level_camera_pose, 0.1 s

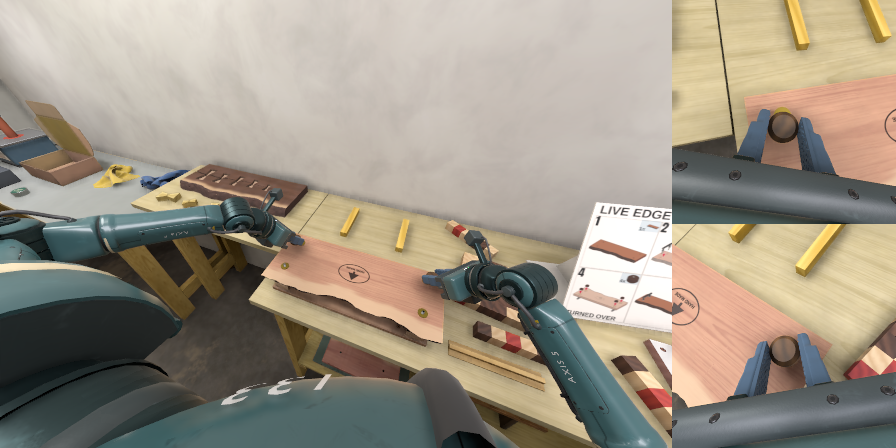R 243 465 332, -29 74 61, 91 1 42, 32. L -120 462 466, 44 77 46, 72 1 -70, 32. Base. Camera 576, 0 66 75, 100 0 0
R561616333471574561591501542032 L470616367544577546572501430032 B500500500

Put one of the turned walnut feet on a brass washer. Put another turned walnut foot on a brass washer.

R559617335471574561591501542027 L473616369544577546572501431027
